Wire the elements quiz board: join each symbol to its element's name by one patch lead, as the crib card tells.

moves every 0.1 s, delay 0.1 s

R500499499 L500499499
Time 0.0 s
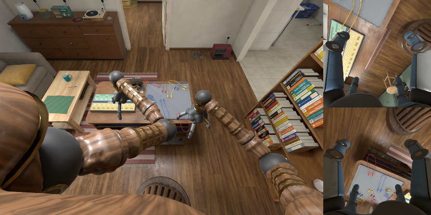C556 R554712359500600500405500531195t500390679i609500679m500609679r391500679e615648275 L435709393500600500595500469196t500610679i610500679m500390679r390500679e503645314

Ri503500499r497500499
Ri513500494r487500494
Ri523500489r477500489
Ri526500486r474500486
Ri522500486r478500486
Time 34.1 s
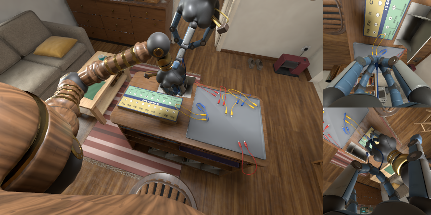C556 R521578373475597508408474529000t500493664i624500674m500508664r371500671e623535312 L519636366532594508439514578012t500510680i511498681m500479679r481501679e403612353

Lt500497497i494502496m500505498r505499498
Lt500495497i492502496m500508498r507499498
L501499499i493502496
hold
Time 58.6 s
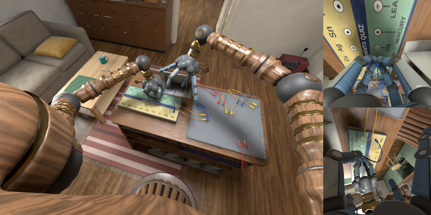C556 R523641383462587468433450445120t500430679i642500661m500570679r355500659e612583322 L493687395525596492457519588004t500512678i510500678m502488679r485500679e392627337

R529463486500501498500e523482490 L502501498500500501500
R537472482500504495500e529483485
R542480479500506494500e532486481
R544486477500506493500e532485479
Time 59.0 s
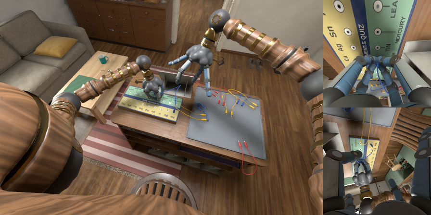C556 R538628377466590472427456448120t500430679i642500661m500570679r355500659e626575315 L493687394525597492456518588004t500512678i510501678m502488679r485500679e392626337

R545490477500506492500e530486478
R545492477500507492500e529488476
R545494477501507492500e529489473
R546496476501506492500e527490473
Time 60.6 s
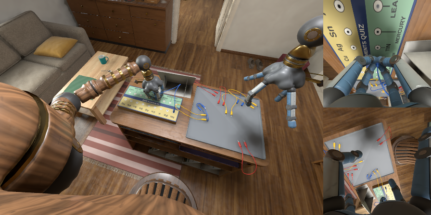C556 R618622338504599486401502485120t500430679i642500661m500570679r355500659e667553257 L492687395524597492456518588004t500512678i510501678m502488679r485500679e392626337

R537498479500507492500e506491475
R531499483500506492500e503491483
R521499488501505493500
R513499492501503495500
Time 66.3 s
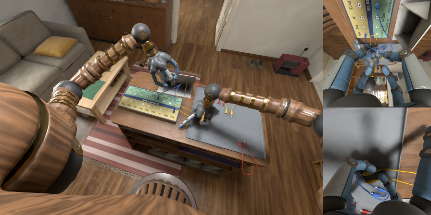C556 R563702359500600500458500591015t500482663i646500657m500517663r356500660e639600295 L512640388549586484464537586050t500535679i535500679m500466679r465500679e396617346

hold
Rm500501501
hold
Rr498500498
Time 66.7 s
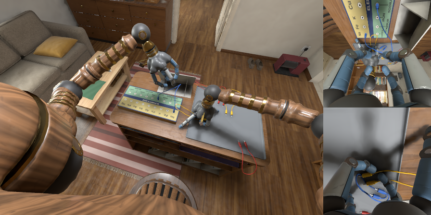C556 R563702359500600500458500591014t500483662i646500657m500517662r356500660e640600296 L512640389549586484464537586050t500535679i535500679m500466679r465500679e396617346

Rt500504501m500496501
hold
Rt500504501m500496501r497500497
Rt500504501m500496501
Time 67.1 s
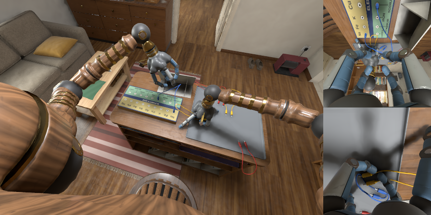C556 R563702359500600500458500591006t500487662i646500657m500513662r358500661e640600296 L512640389549586484464537586050t500535679i535500679m500466679r465500679e396617346

Rt500504501m500496501
Rt500504501m500496501
Rt500504500m500495500
Rt500505500m500495501
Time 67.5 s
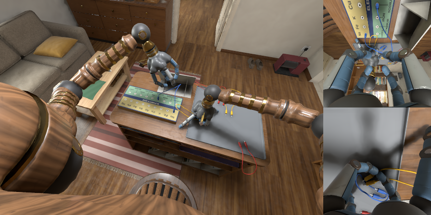C556 R563702360500600501458499591000t500492663i646500657m500509663r358500661e640600296 L512640389549586484464537586050t500535679i535500679m500466679r465500679e396617346

Rt500503500m500496501
R501503498t500503498i499500501m499496497r497500497
Rt500506496i494500505m499492494r500500499
Rt500507494i493500506m499490492r504500503
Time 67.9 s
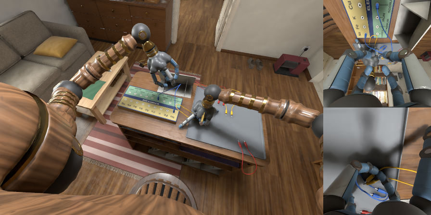C556 R563702360500600501458499591000t500492664i646500658m501509664r359500662e640600296 L512640389549586484464537586050t500535679i535500679m500466679r465500679e396617346

R499498499500501500500i492500506r506500505
R497490499500502500500i492500506r506500504
R498477497500504500500i492500506r505500504 L500499499
R502464494500507500500i492500505r504500503e508482499 L500499499
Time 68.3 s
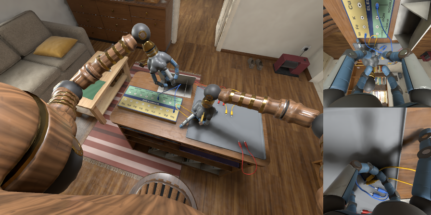C556 R562699359500600501461499592000t500492664i636500666m501509664r367500668e640598295 L512640388549586484464537586050t500535679i535500679m500466679r465500679e395617346

R512461490500508501500i492500505r506500504
R527466487500508500500i492500505r503500502
R537476485499508500500i492500505
R544485485499508500500i491500505r501500500e525489469
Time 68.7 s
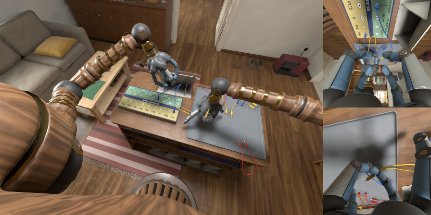C556 R570684355500600501472499596000t500492664i626500672m501509664r372500672e650591287 L512641389549585484464537586050t500535679i535500679m500466679r465500679e396617346

R546493486500509500500e524491467
R547498487500509500500i495500502r502500501e521494467
R547502487499508500500i496500502r505500503e517498468
R547505489499508500500r506500503e514500470
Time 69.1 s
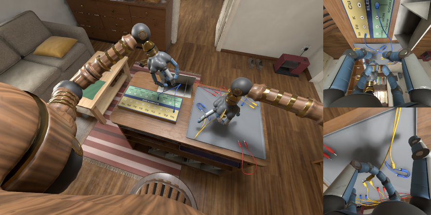C556 R590681349500600501485499599000t500492664i618500676m501509664r374500672e660587271 L512640389549586484464537586050t500535679i535500679m500466679r465500679e395617346

R546509490500508500500i498500501r504500502e512501471
R546511491500509500500r502500501e510503473
R544513492500508499500r503500501e507505477
R540515493500508499500e505506481
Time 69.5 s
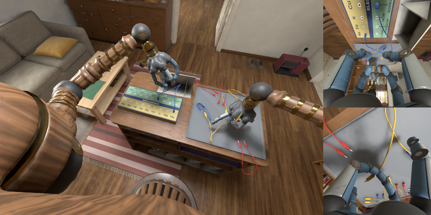C556 R611686346499600501498499600000t500492664i616500677m501509664r379500675e665589258 L512641389549586484464537586050t500535679i535500679m500466679r465500679e395617346

R536516495500507500500e503506485
R532516496500506500500r503500501
R526515496500506499500
R519514497500505499500
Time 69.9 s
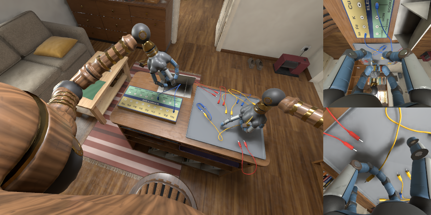C556 R627693344499600500508500600000t500492664i616500677m501509664r383500676e666592251 L512641389549586484464537586050t500535679i535500679m500466679r465500679e395617346

R513511497500503499500
R507507498501502499500
R503505498
hold
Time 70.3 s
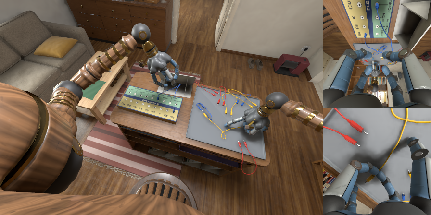C556 R632698343501600501513499599000t500492664i616500677m501509664r382500676e666594250 L512641389549586484464537586050t500535679i535500679m500466679r465500679e395617346

R499500500500500501500
Rt500505496m499492495
Rt500504497i504500498m499494496r499500499
Ri506500497m499493496r497500498
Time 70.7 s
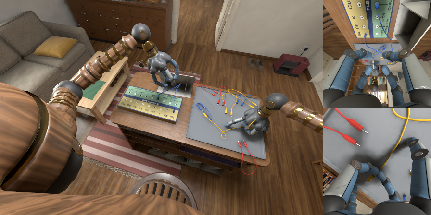C556 R632698343501600500513500599000t500492664i616500677m501509664r381500675e666594250 L512641389549586484464537586050t500535679i535500679m500466679r465500679e395617346

Ri508500496m499494496r494500497
Ri508500496r494500497 L498499499
Rr495500498
Ri504500497r496500498
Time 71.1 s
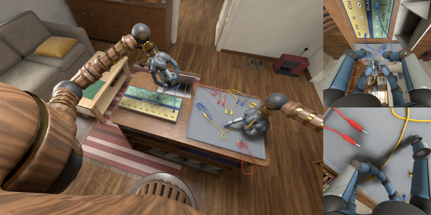C556 R632698343500600500513500599000t500492664i624500673m501509664r375500672e666594250 L511641389549586484464537586050t500535679i535500679m500466679r465500679e395617346

Rm499494496
Ri501500499
Ri501500500
Rt500501498i506500497m499498497r495500497
R499500499t500495498i514500491m499504498r487500491
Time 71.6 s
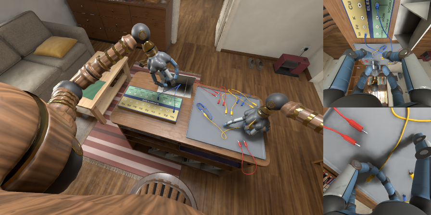C556 R632698343500600500513500599000t500492664i628500671m501509664r372500671e666594250 L511641389549586484464537586050t500535679i535500679m500466679r465500679e395617346

Rt500491499i516500488m499508499r484500489
Rt500491500i513500490m499509500r486500490
Rm500506501
Rt500498500
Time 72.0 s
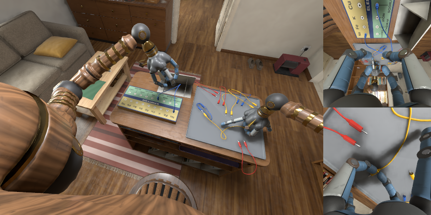C556 R632699343500600500513500599013t500483663i644500659m500516663r355500659e666594250 L511641389549586484464537586050t500535679i535500679m500466679r465500679e395617346

hold
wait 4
R500497499
R499492499500497500500
R497485499500494500500e502489504
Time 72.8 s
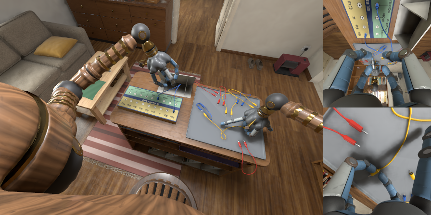C556 R632698343500600500513500599015t500482663i646500658m500517663r355500658e666593249 L511641389549586484464537586050t500535679i535500679m500466679r465500679e395617346

R492477498500490500500e503484505
R486472498500487500500e503483505
R478474497500486500500e501486508
R470480496499486500500e499490512
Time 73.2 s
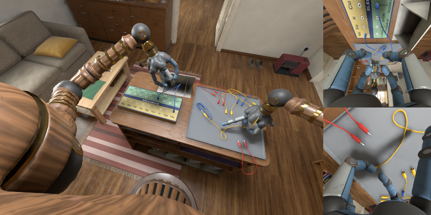C556 R628688343500600501496499600015t500482663i646500658m500517663r355500658e668586250 L511640389549586484464537586050t500535679i535500679m500466679r465500679e395617346

R466487496499485500500e497493516
R464493496500485500500e496496517
R464497496500486501500e495499518
R467500496499487501500
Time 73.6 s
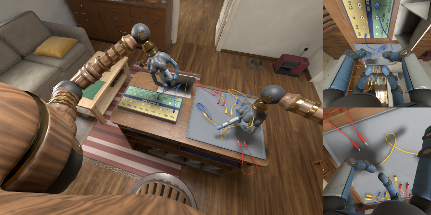C556 R613683341500600501473499596015t500482663i646500658m500517663r355500658e666583257 L511641389549586484464537586050t500535679i535500679m500466679r465500679e395617346

R476501496499490500500 L499499499
R484501497500493500500
R492500498
hold
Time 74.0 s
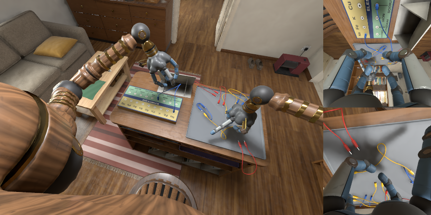C556 R603683340500600500460500592015t500482663i646500658m500517663r355500658e665584261 L511640389549586484464537586050t500535679i535500679m500466679r465500679e395617346

hold
R497508501
R494517502500501500500
R493523502
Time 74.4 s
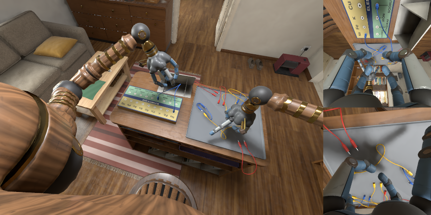C556 R602686340500600500460500592015t500482663i646500658m500517663r355500658e664587262 L511640389549586484464537586050t500535679i535500679m500466679r465500679e395617346

R493526501500501500500e493516508
R495527500e493516507
R496525500501501500500e493516506
R498520500
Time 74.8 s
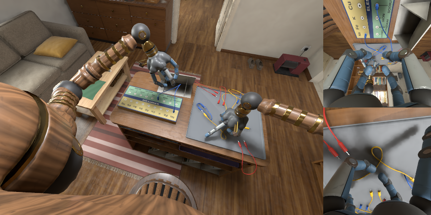C556 R600698341500600500462500592015t500482663i646500658m500517663r355500658e661594264 L511641389549586484464537586050t500535679i535500679m500466679r465500679e395617346

R498512499
R500505499
hold
Rt500500501
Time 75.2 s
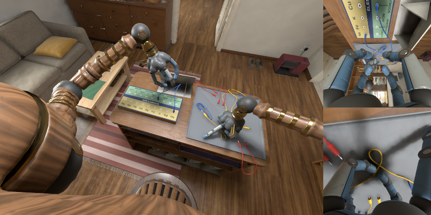C556 R600702341500600500462500593015t500483662i646500658m500517662r355500658e661596264 L511641389549586484464537586050t500535679i535500679m500466679r465500679e395617346

hold
Rt500502501m500498501
Rt500504501m500496501
Rt500504501m500496501
Rt500504500m500495500
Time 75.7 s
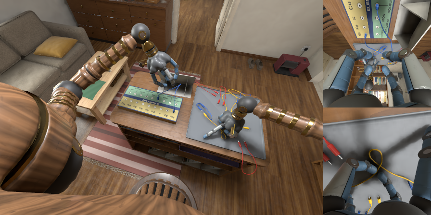C556 R600702341500600500462500593007t500487662i646500658m500513663r355500658e661596264 L511641389549586484464537586050t500535679i535500679m500466679r465500679e395617346

Rt500504500m500495500
Rt500504501
Rt500504501m500496501
Rt500504501m500495501
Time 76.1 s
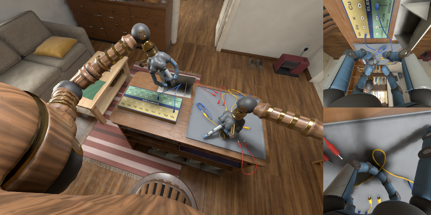C556 R600702341500600500462500593000t500491663i646500658m500510663r355500658e661596264 L511641389549586484464537586050t500535679i535500679m500466679r465500679e395617346

Rt500505500m500494501
Rt500502498m500496497
Rt500505496i497500503m500493494r502500502
Rt500507494i492500506m500490492r507500506
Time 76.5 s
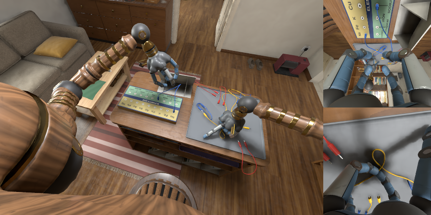C556 R600702342500600500462500593000t500492663i646500658m500508663r355500659e661596264 L511641389549586484464537586050t500535679i535500679m500466679r465500679e395617346

Ri492500506r510500508
R499496499i492500506r510500508 L501499499
R498488500500499501500t500506496i492500506r508500506 L501500499500499501500
R496476503500497501500i492500505r508500506
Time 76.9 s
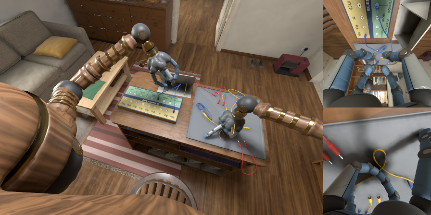C556 R599700341499600500462499592000t500493663i636500666m500508663r366500667e661595264 L512641389549586484463537586050t500535679i535500679m500466679r465500679e395617346

R493466506501495501500i492500505r505500503
R486459510501494501500i492500505r503500502e500479513
R482456515501493501500i492500505e498475519
R480454517501493502500i491500505e496477520
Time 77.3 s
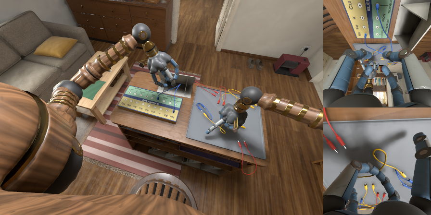C556 R594683346498600502453497588000t500493663i626500672m500508663r374500673e661585269 L511641389549586484463536585050t500535679i535500679m500466679r465500679e395617346

R481454517501493502500i491500504e495479519
R482453516502493502500i493500503e495479517
R483451514502493502500e495479515
R485450513501493502500i498500501e495478514
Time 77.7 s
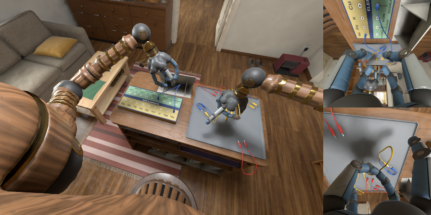C556 R586662354495600504444494583000t500493663i617500676m500508663r374500673e660575275 L512641389549586484463536585050t500535679i535500679m500466679r465500679e395617346

R486450512501493502500e495477513
R487450511501493502500e495476512 L500499499
R489449509502493502500e496477511
R491448508502493502500e494477509
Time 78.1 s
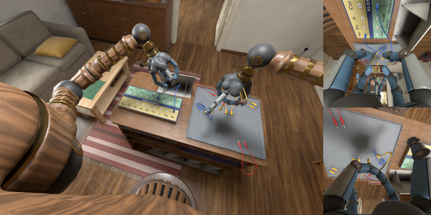C556 R580640359492599506436490576000t500493663i616500677m500508663r374500673e658564280 L512641389549586484463536585050t500535679i535500679m500466679r465500679e396617346

R491448507501493502500e494478509
R492448506501493502500e494477507
R493447506502493502500e494477506
R493447506501493502500e493478507
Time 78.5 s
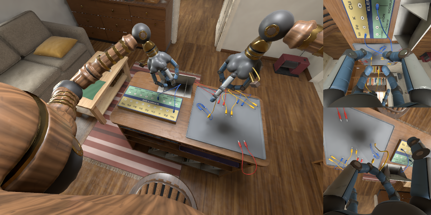C556 R576616362488599507428487568000t500493663i616500677m500508663r374500673e656552282 L512640389549586484463536585050t500535679i535500679m500466679r465500679e396617346

R494447506501493502500
R494448505502493501500
R493448505502493501500e490480509
R492447506501493502500e488477510
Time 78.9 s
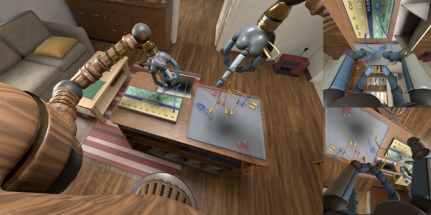C556 R573592365485599508421483559000t500493663i616500677m500508663r373500673e653543284 L512641389549586484463536585050t500535679i535500679m500466679r465500679e396617346

R491448508501493502500e486478512
R486451510501493502500e483481516
R480456514502493502500e478482521
R470470519502493501500e473487528
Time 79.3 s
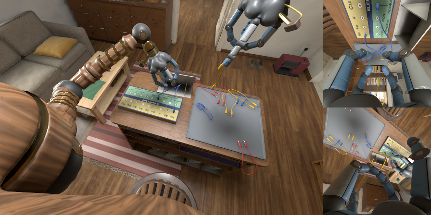C556 R567570371481598508416480550000t500493663i616500677m500508663r373500673e646533290 L512641389549586484463536585050t500535679i535500679m500466679r465500679e396617346

R461485523502494501500e468493534
R457497524502494501500e468501534
R457505522502494502500e470506532
R459509518502494502500e472507528
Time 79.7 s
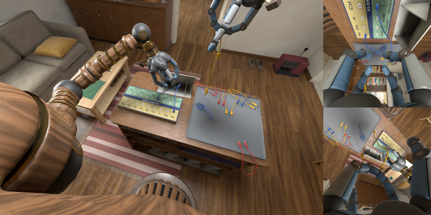C556 R548568381479597507411477541000t500493663i616500677m500508663r373500673e632531304 L512641389549586484463536585050t500535679i535500679m500466679r465500679e396617346

R462508514502494501500e474507524
R466507512502495501500e476508521
R470505510502496502500e479506517
R476504508502497502500
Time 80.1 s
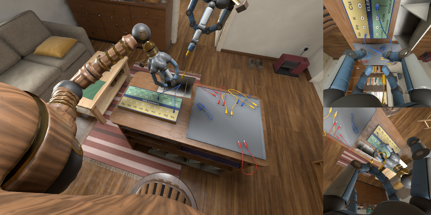C556 R533571387476597507409475533000t500493663i616500677m500508663r373500673e622533313 L512641389549586484463536585050t500535679i535500679m500466679r465500679e396617346

R482502505502498501500
R488501503501498501500
R493500501
R497500499
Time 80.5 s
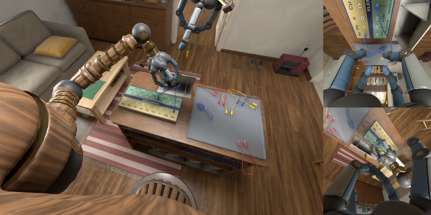C556 R526572390475597507408474530000t500493663i616500677m500508663r373500673e617534316 L512641389549586484463536585050t500535679i535500679m500466679r465500679e396617346

R500499498501500500500
R501499498
hold
hold
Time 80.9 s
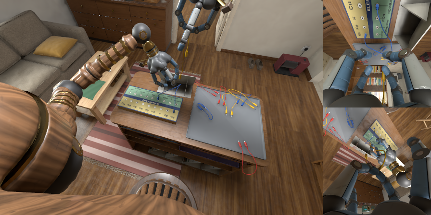C556 R526572390475597508408474529000t500493663i616500677m500508663r373500673e617534316 L512641389549586484463536585050t500535679i535500679m500466679r465500679e396617346

hold
hold
R501499497 L502499498
hold
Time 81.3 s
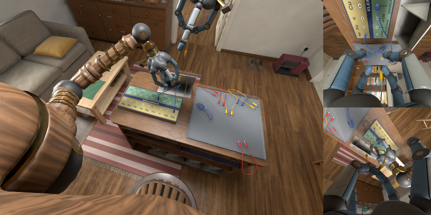C556 R526572390475597508408474529000t500493663i616500677m500508663r373500673e617534316 L512641388549586484463537585050t500535679i535500679m500466679r465500679e396617346

hold
hold
L501499499
hold
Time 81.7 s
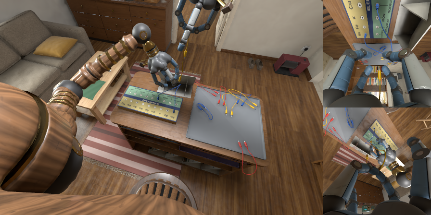C556 R526572389475597508408474529000t500493663i616500677m500508663r373500673e617534316 L512641388549586484463536585050t500535679i535500679m500466679r465500679e396617346

hold
hold
hold
hold
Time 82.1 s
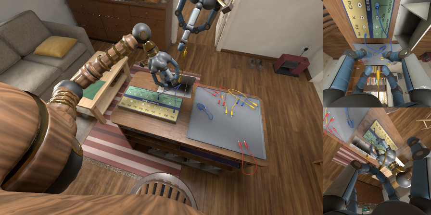C556 R526572389475597508408474529000t500493663i616500677m500508663r373500673e617534316 L512641389549586484463536585050t500535679i535500679m500466679r465500679e396617346

hold
hold
hold
hold
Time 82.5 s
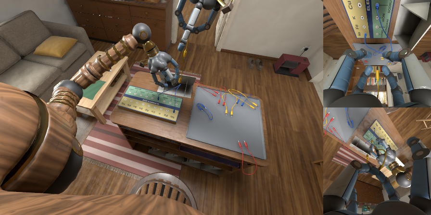C556 R526572389475597508408474529000t500493663i616500677m500508663r373500673e617534316 L512641389549586484463536585050t500535679i535500679m500466679r465500679e396617346

hold
hold
hold
hold
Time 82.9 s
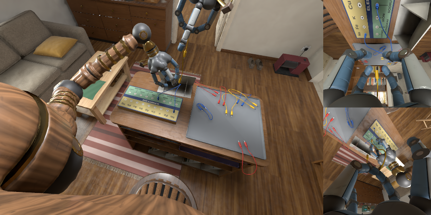C556 R526572389475597508408474529000t500493663i616500677m500508663r373500673e617534316 L512641389549586484463536585050t500535679i535500679m500466679r465500679e396617346

hold
L505494497500500502500t500495500i495500500m500504500r504500500
L511489496500501504500
L515486494499501505500t500495500i495500500m500504500r504500500
L518486493498500506500t500495500i494500500m500505500r505500500
